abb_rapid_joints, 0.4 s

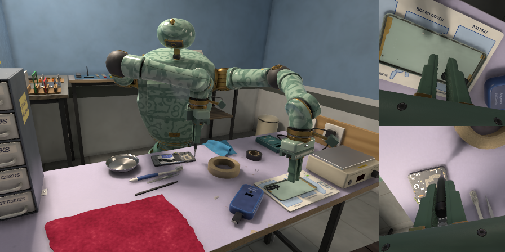R joints 126 -1 -102 83 -102 97 127, 515 68 90, 1 -1 -100, 97 25 1, 11. L joints 125 34 -123 56 -93 84 24, 711 349 53, 12 2 -99, 53 -85 4, 12. Torso joints 141. Base. Camera 1282 -34 419, -94 9 -34, 8 100 5
T_ROB_R: MoveAbsJ [125.9,-1.0,-102.1,83.0,-101.9,96.6,127.0], vmax, fine, tool0;
T_ROB_R: g_MoveTo 11.1;
T_ROB_L: MoveAbsJ [124.6,34.0,-123.5,56.4,-92.9,84.1,24.5], vmax, fine, tool0;
T_ROB_L: g_MoveTo 12.1;
Set_torso [140.5];
Set_base [0.0,0.0,0.0];

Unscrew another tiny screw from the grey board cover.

T_ROB_R: MoveAbsJ [127.2,-1.4,-104.1,83.0,-99.4,94.1,76.5], vmax, fine, tool0;
T_ROB_R: g_MoveTo 0.0;
T_ROB_L: MoveAbsJ [124.6,33.9,-123.5,56.2,-92.9,84.1,24.4], vmax, fine, tool0;
Set_base [0.0,-0.1,0.0];
